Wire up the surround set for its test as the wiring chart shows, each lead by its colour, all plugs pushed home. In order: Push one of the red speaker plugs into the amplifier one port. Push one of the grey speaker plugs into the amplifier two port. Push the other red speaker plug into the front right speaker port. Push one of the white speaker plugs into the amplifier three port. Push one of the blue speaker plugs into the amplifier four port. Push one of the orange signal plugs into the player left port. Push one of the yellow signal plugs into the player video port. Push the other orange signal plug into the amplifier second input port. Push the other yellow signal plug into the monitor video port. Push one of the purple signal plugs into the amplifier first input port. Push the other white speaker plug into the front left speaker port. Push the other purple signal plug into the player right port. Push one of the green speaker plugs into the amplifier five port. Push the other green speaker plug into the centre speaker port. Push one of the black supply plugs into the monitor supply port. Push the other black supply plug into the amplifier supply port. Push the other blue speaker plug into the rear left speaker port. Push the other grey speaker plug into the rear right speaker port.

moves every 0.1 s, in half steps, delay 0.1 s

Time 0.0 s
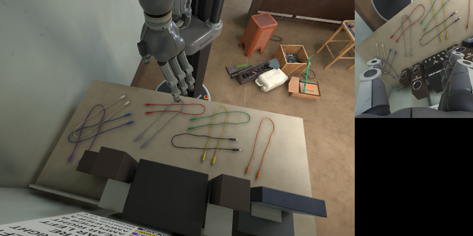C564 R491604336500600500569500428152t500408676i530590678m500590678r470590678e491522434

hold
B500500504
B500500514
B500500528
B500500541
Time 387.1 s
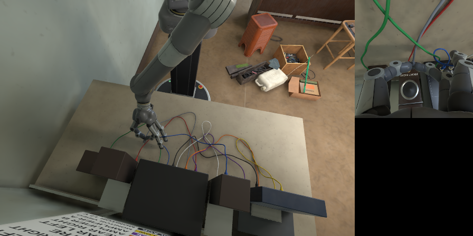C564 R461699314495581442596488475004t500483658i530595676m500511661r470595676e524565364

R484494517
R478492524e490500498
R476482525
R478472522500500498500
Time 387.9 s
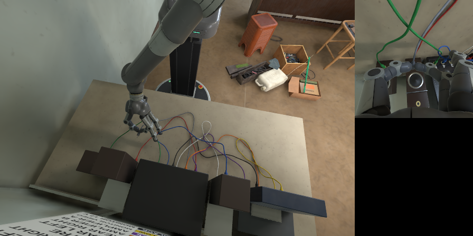C564 R454688320497581441596486476004t500483658i530595676m500511661r470595676e519556366

R500428490501498494500t500509495m500486492e503446530
R504432484499498494500t500510494m500483490
R502434482499498496500t500512493m500481488
R502438482501498496500t500511494i500499500m500482489r500499500
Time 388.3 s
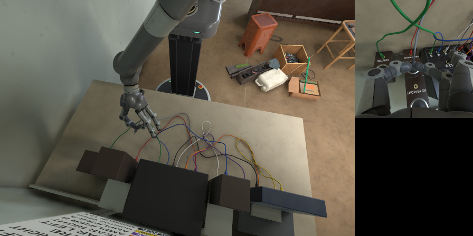C564 R455674319501581441596482477004t500483658i530595676m500511661r470595676e519543373

R501454486501498496500t500508496i500498501m500488493r500498501
R502474492i500499501
R500490498
Ri500501500r500501500
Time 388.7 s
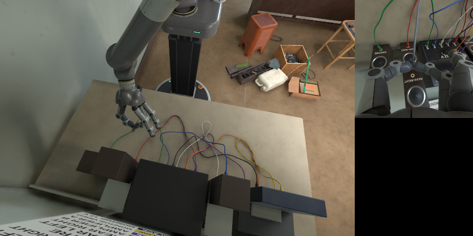C564 R456662315504581441595480478004t500483659i530594677m500511661r470594677e519536378

R500500500
hold
hold
hold
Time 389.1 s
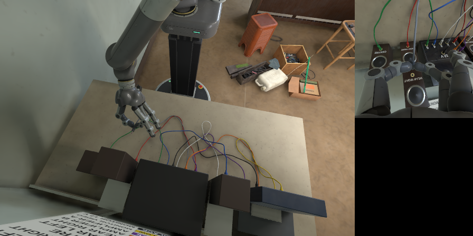C564 R456662315504581441595480478004t500483659i530594677m500511661r470595677e519536378

hold
hold
hold
hold
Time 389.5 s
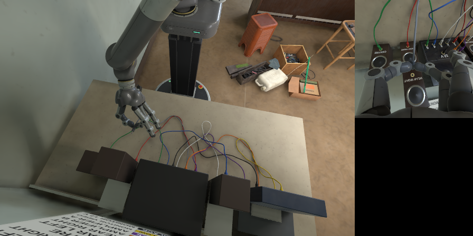C564 R456662315504581441595480478004t500483659i530594677m500511661r470595677e519536378

R499498496
R497498487
R494500474
R491502461e497520485
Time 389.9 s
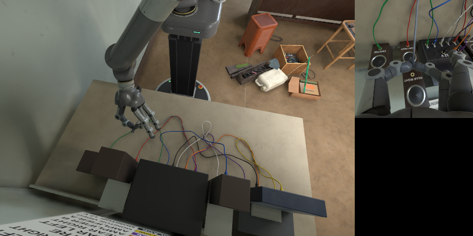C564 R455662313504581441595479478004t500483659i530594677m500511661r470595677e519536378

R490506456e496524483
R491508459e489522485
R492506471e495516488
R495502485e497510493
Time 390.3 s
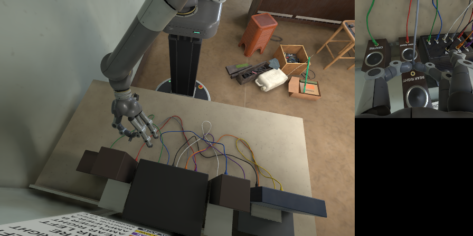C564 R453663304504581442595479479004t500483659i530594677m500511661r470595677e517540375

Re499504498
hold
hold
Ri500513493r500513493
hold
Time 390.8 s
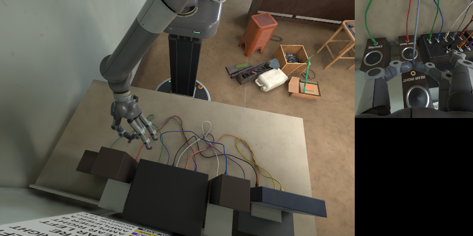C564 R453663303504581441595479478004t500483659i530594677m500511661r470595677e517542374

Ri500513493r500513492
Ri500513492r500513492
R500500500i500513491r500513491
Ri500512491r500512491
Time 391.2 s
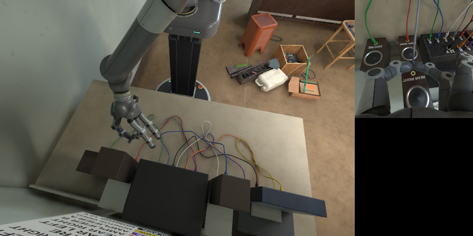C564 R453663303504581441595479478004t500483659i530612667m500511661r470613666e517542374

Ri500510492
Ri500509492
hold
hold
Ri500504496r500505496
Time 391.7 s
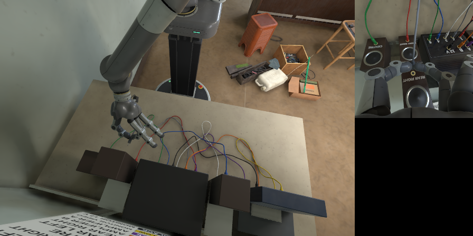C564 R453663303504581441595480478004t500483659i530624658m500511661r470618663e517542374

hold
Rr500505496
Rr500505496
Rr500504496
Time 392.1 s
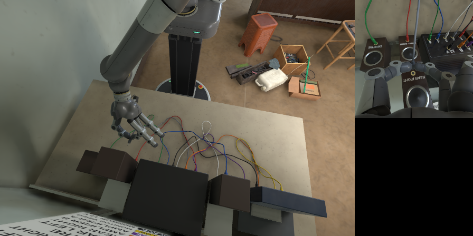C564 R453663303504581441595480478004t500483659i530626656m500511661r470622659e517542374

Rr500504496
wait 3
R499500494502498499500
R497498485504498499500
R493498470509496498500
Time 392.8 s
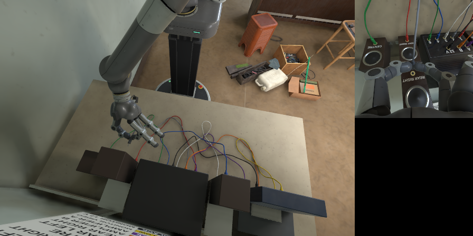C564 R453663302505582442596479479004t500483659i530626656m500511661r470624658e517542374

R493496461511496496500
R492496463509496498500
R494498472506498499500
R495500485
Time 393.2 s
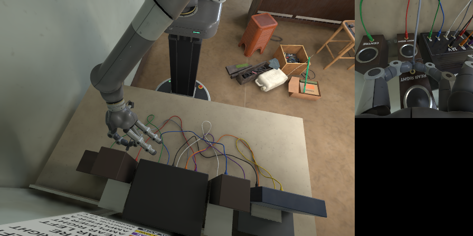C564 R451663295508585448596479480004t500483659i530626656m500511661r470624658e514545372

R498498491
R499498496
hold
hold
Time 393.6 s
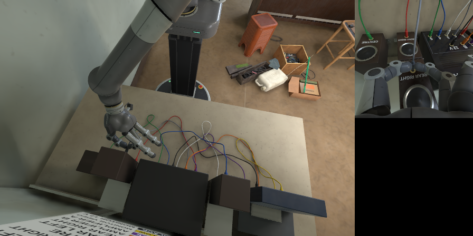C564 R451663293508586449596479480004t500483659i530626656m500511661r470624658e514546371

hold
hold
R500500498498500500500
R499500496
R497500493498498501500
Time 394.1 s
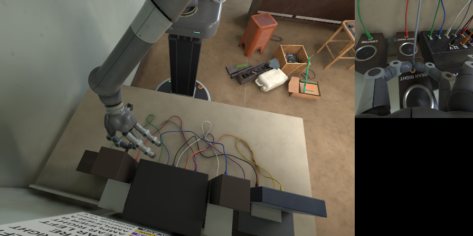C564 R451663292508585448596479480004t500483659i530626656m500511661r470624658e514546371

R498500491496498501500
R498498489496498499500
R496498489498496500500
R497498487
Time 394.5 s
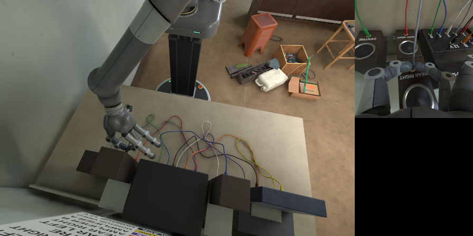C564 R450663291509584446596479482004t500483659i530626656m500511661r470624658e513547370

R499500487500498500500
hold
hold
hold
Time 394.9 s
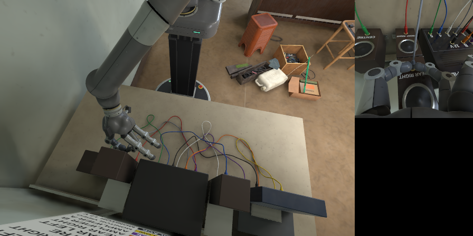C564 R450663290509584447596479484004t500483659i530626656m500511661r470624658e512548370

R500500500t500506497i500502498m500491495
Rt500502499i500501499m500497498r500501499
R500502502t500499500i500501500m500501500r500501500
R500502502498500500500t500498500m500502500
R500504502494498501500t500496500m500504500r500501499
R501504504487496503500t500495500m500505500r500499501
